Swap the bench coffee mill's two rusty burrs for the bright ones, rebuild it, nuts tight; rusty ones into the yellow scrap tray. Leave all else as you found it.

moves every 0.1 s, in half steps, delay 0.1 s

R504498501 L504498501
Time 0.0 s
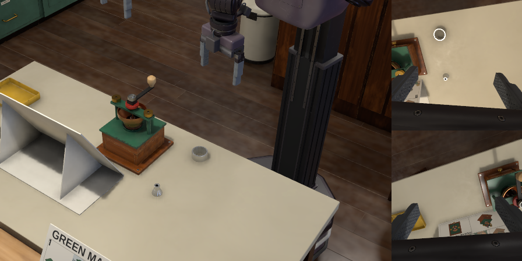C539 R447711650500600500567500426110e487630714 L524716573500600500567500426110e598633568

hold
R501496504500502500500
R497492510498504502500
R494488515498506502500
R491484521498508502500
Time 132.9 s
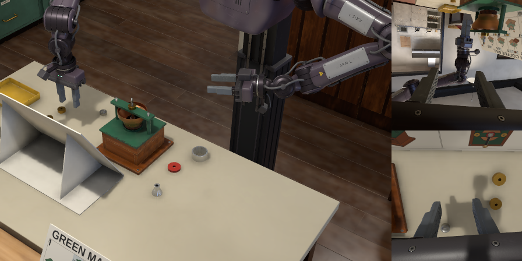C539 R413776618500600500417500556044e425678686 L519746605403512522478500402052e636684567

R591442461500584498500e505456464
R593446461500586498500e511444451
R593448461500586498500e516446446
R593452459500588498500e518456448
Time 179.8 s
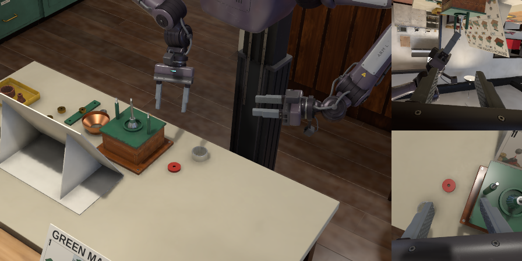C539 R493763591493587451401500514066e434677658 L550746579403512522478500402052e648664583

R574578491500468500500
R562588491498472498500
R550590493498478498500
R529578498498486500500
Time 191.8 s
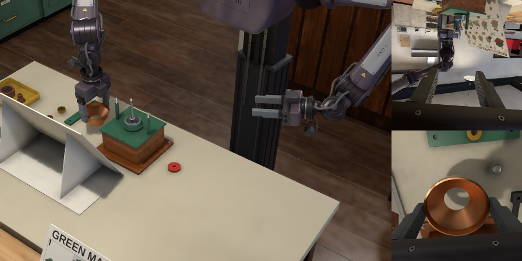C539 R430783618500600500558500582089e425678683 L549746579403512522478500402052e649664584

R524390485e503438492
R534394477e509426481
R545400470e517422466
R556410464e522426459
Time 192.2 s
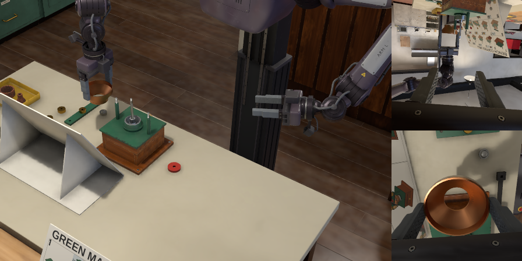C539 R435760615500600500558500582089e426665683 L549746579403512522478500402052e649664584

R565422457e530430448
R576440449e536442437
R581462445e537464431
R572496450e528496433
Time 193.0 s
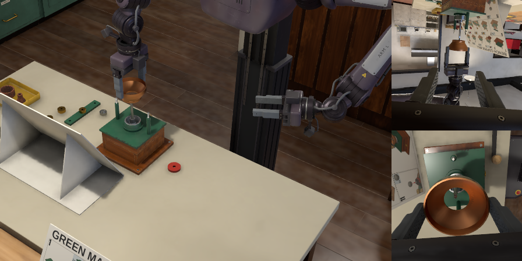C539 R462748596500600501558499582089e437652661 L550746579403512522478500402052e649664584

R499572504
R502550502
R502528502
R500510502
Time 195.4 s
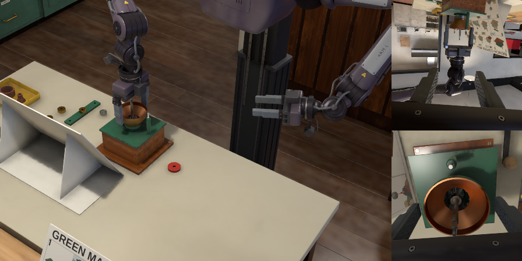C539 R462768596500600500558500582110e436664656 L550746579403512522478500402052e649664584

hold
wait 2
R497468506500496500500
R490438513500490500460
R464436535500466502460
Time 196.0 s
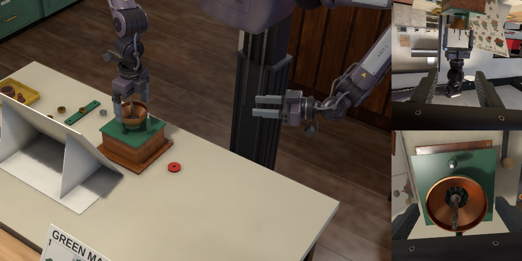C539 R461764596500600500556500583110e436662657 L550746579403512522478500402052e649664584

R438452561500440500460
R422476577500424500500
R414500584500418500460e480476582
R415520582500418500460e478504582
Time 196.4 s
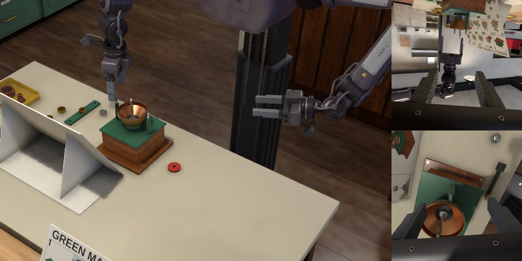C539 R448756610500600500512500599080e431654672 L550746579403512522478500402052e649664584

R417532579500418500471e476536581
R422546577500422500500e478554578
R426556574500426500500e485556571
R433568567500432500500e490554551
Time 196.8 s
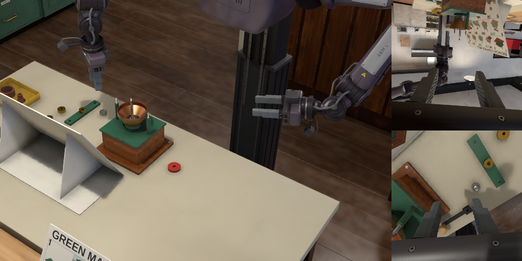C539 R430764626500600500454500589044e426659691 L550746579403512522478500402052e649664584

R440580560500440502500e495556536
R450594547500452502500e495550518
R464602537500464502500e498556500
R479588521500478502500e500548488
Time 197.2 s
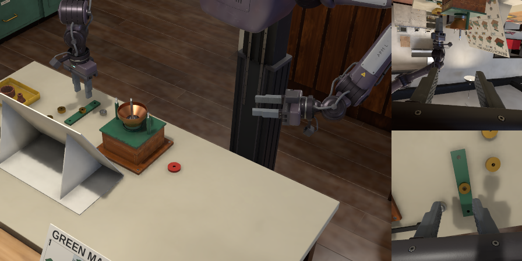C539 R417783638500600500422500563044e425671699 L549746579403512522478500402052e648664583

R492568511500490500500
R500534502498496500500
hold
hold
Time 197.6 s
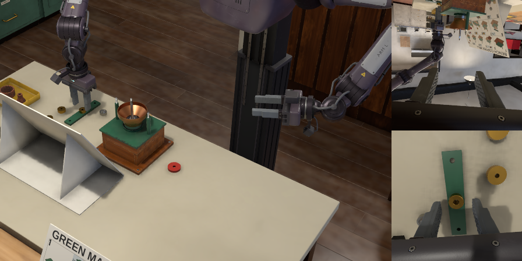C539 R415796640500600500418500557044e425679697 L549746579403512522478500402052e649664584

R500498502
R500502502
R500518500e501518492
R502532500e503530494
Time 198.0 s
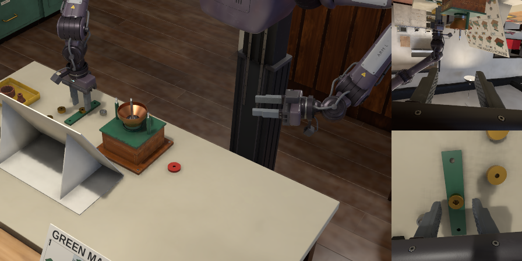C539 R415796640500600500418500557044e425679697 L550746579403512522478500402052e649664584

R504532503
R502520502
hold
R502502502
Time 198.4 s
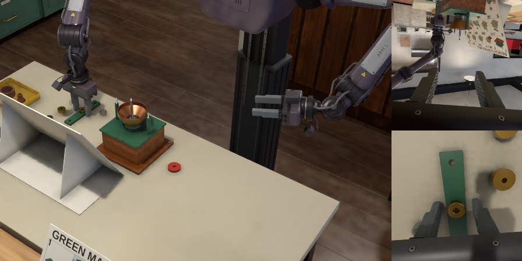C539 R415802640500600500418500557044e425684696 L549746579403512522478500402052e649664584

R502500502500500502475
hold
R500498502500500500500
hold
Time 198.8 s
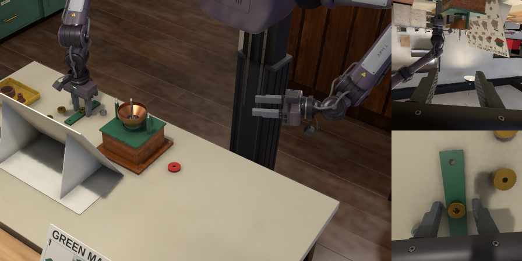C539 R415802640500600500418500557044e425684696 L550746579403512522478500402052e649664584

hold
hold
hold
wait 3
R504468499500502500500
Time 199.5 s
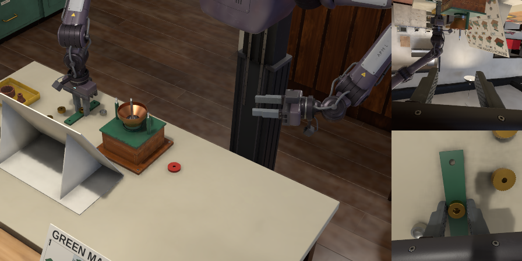C539 R415802640500600500418500557028e425684696 L549746579403512522478500402052e649665584

R509434495500506500500
R519410481500518500500
R535400471500532500500
R547402457500544500500
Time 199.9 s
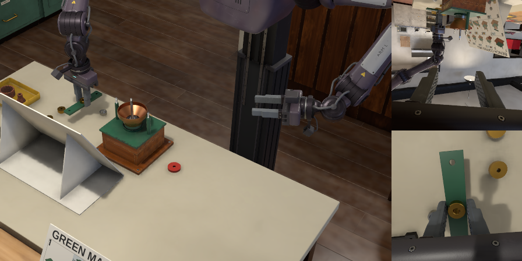C539 R418788637500600500424500565028e425679699 L549746579403512522478500402052e649664584

R554410448500552500500
R561418442500558500500
R564422441500562498500e500474447 Le500502500
R566428437500564498500e504452434
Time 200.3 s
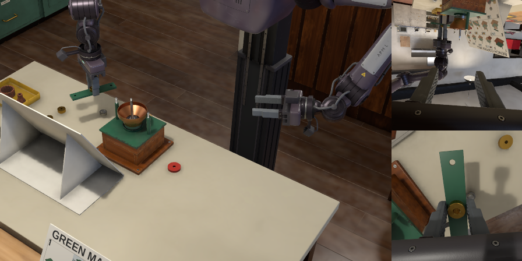C539 R430769626500600500456500590028e424675696 L549746579403512522478500402052e649665584

R570432436500566500500e512434423
R573438434500570500500e520430418
R573442434500572500500e531434414
R575450432500574500500e535452414
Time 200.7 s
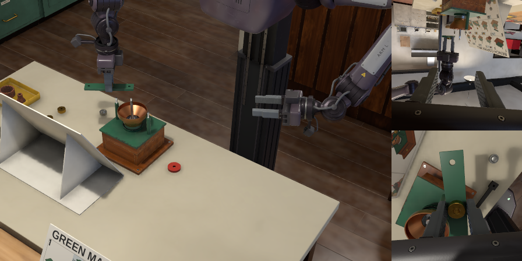C539 R446755611500600500506500600028e427662680 L550746579403512522478500402052e649665584

R573460432500574500500e537470419
R559482444498560500500e532484434
R542504462498542500500e523498453
R520516485498522498500e512510472
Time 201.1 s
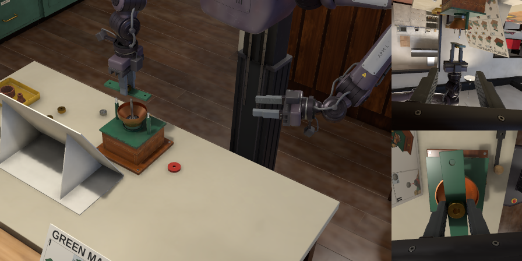C539 R460749597499600500552500586028e434654663 L550746579403512522478500402052e649665584

R504516499
R499508504
R499500504500500500500
hold
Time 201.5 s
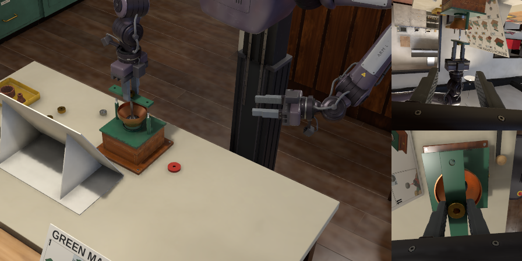C539 R461752596500600500557500582028e436656660 L549746579403512522478500402052e649664584

R502498502
hold
hold
hold
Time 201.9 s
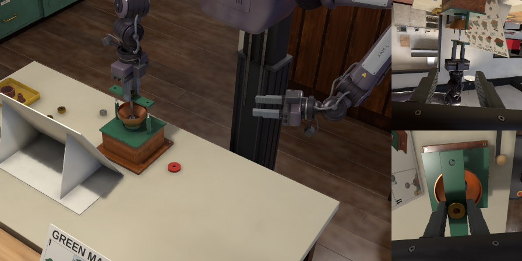C539 R462752595500600500557500582028e436656660 L550746579403512522478500402052e649664584

R499498504
R499498504
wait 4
R499500504
R499502504
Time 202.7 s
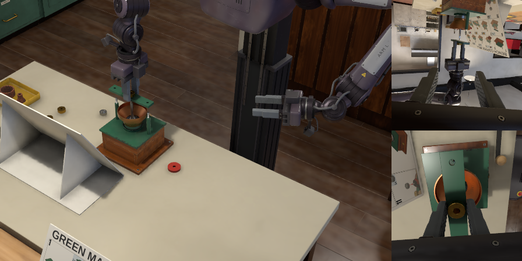C539 R462753596500600500557500582028e436656660 L550746579403512522478500402052e649664584

R502504502
R502506502
R499506504
R499504504
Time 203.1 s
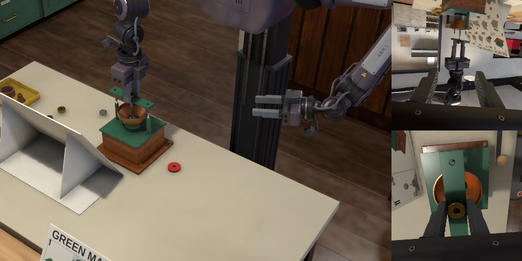C539 R462754596500600500557500582028e436657660 L550746579403512522478500402052e649664584

R500504502
R500506502
R499508504
R499508504
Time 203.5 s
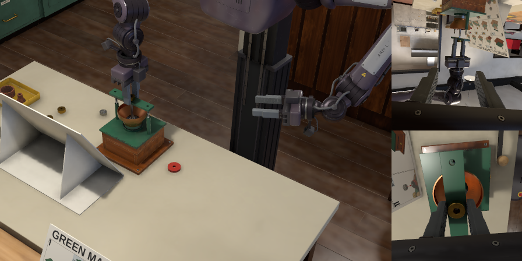C539 R462756596500600500557500582028e436658659 L550746579403512522478500402052e649664584

R499506504
R502506502
R502506502
R501506504
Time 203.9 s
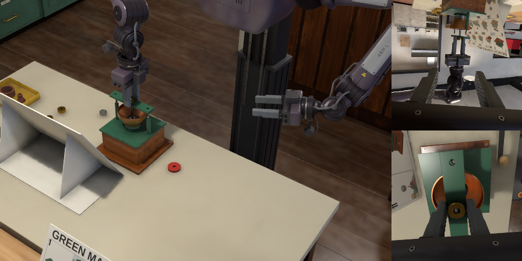C539 R462758596500600500557500582028e436659659 L550746579403512522478500402052e649664584

R501506506
R501506504
R499506504
R499508504
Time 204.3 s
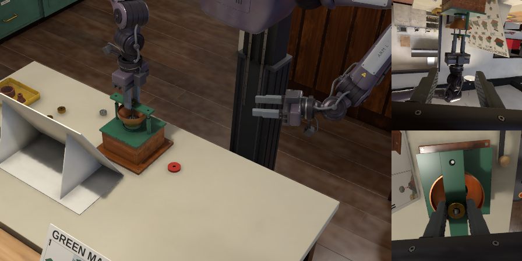C539 R462760596500600500557500582028e435660659 L550746579403512522478500402052e649664584

R501508504
R502508502
R500506502
R500506502
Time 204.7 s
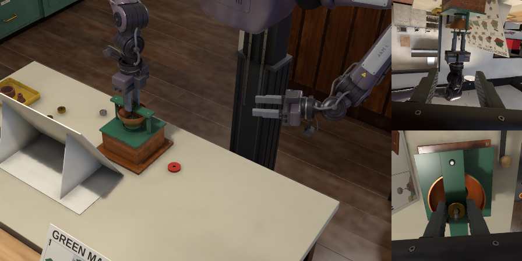C539 R462762596500600500557500582028e435661658 L550746579403512522478500402052e649664584

R500506502
R501508504
R501506504
hold
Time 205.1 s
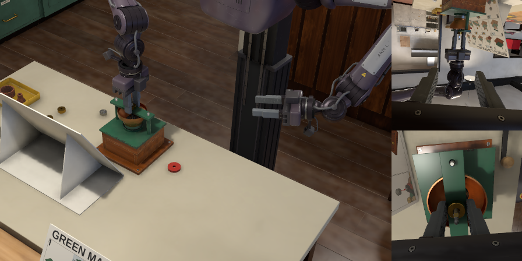C539 R462765596500600500557500582028e435663658 L550746579403512522478500402052e649664584

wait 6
R500498502500500500516
hold
hold
hold
hold
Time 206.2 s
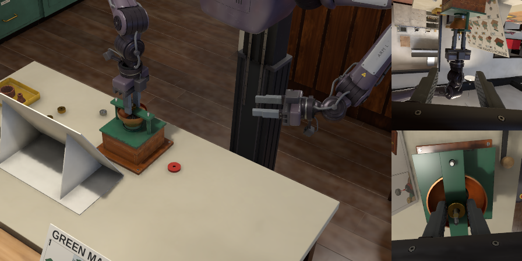C539 R462765596500600500557500582036e436663657 L550746579403512522478500402052e649664584

hold
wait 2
R499472504
R493446509500494500500
R468450527500466500500
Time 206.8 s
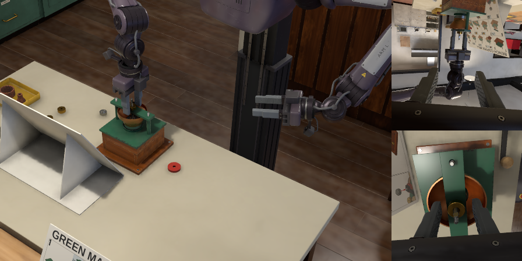C539 R462762596500600500557500582044e435662658 L550746579403512522478500402052e649665584

R440472548500436500500
R420496559500418500500e478476563
R411518566500408500500e480484564
R409532565500406500500e483492556
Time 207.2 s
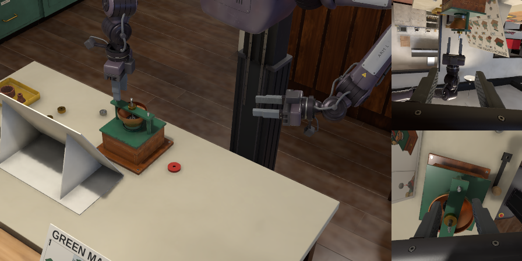C539 R450756604500600500518500598044e432655669 L550746579403512522478500402052e649665584

R412538564500406500500e486502551
R416544562500408500500e482526554
R416546562500410500500e477554559
R418552562500410500500e481560558
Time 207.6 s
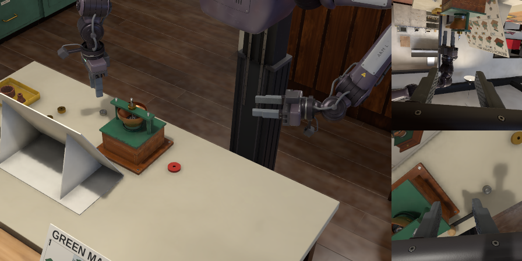C539 R431764618500600500450500587044e428657682 L550746579403512522478500402052e649665584

R418558562500412502500e488556551
R420560559500416502500e492554541
R423562555500418500500e494542525
R427570554500422500500e499542510
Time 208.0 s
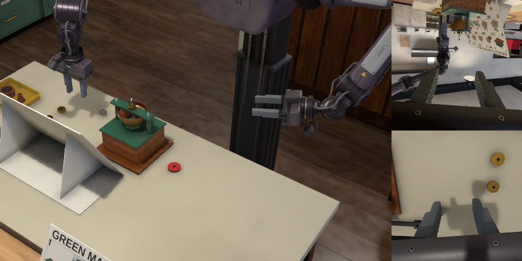C539 R413777631500600500408500538044e425669694 L549746579403512522478500402052e649665584

R436574547498430500500e500544502
R454568534498450502500e501544496
R475556520500470502500
R490532511500486502500
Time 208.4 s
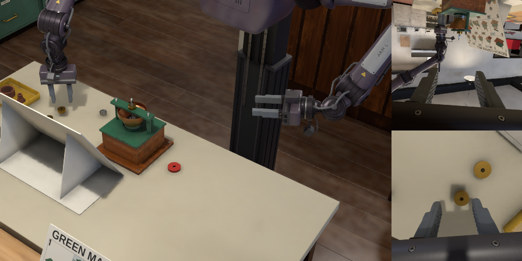C539 R399792640500600500401500489044e425678695 L549746579403512522478500402052e649665584

hold
hold
R502496500500500500500
R502498500
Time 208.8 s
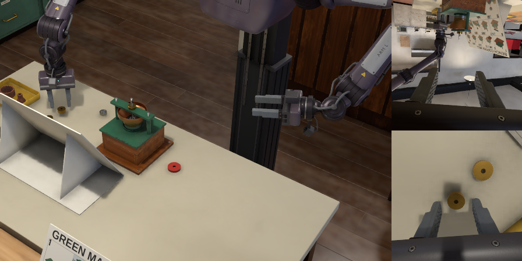C539 R397797642500600500401500483044e425680694 L549746579403512522478500402052e649665584

R502502500
R502512500
R502522500
R502522500
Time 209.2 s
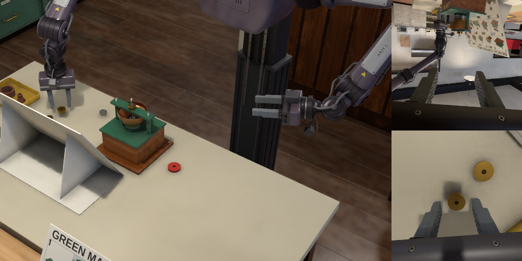C539 R397798641500600500401500483044e425681693 L549746579403512522478500402052e649665584

R502516502
R500506502
hold
hold
